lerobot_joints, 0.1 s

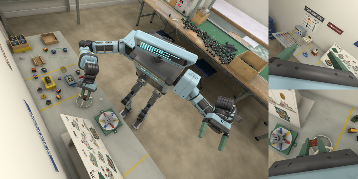R joints 104 50 -62 114 -112 85 36, 565 -214 119, 44 18 -88, 38 -93 0, 25. L joints 50 73 41 133 65 -93 -132, 426 477 388, 93 17 -32, 25 -94 22, 110. Torso joints 335. Base. Camera 878 191 968, -57 -20 -79, -59 77 23
{"right_j1.pos": 104.2, "right_j2.pos": 50.3, "right_j3.pos": -61.5, "right_j4.pos": 114.3, "right_j5.pos": -112.0, "right_j6.pos": 84.9, "right_j7.pos": 36.1, "right_grip.pos": 23, "left_j1.pos": 50.0, "left_j2.pos": 73.2, "left_j3.pos": 41.0, "left_j4.pos": 133.2, "left_j5.pos": 65.4, "left_j6.pos": -92.7, "left_j7.pos": -132.2, "left_grip.pos": 100, "t1.pos": 335.0, "forward.pos": 0.0, "left.pos": 0.0, "turn_left.pos": 0.0}

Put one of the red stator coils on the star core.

{"right_j1.pos": 106.9, "right_j2.pos": 42.8, "right_j3.pos": -63.3, "right_j4.pos": 107.3, "right_j5.pos": -109.8, "right_j6.pos": 83.5, "right_j7.pos": 27.6, "right_grip.pos": 0, "left_j1.pos": 50.1, "left_j2.pos": 73.2, "left_j3.pos": 41.0, "left_j4.pos": 133.1, "left_j5.pos": 65.5, "left_j6.pos": -92.7, "left_j7.pos": -132.3, "left_grip.pos": 100, "t1.pos": 334.3, "forward.pos": -0.1, "left.pos": 0.0, "turn_left.pos": 0.0}
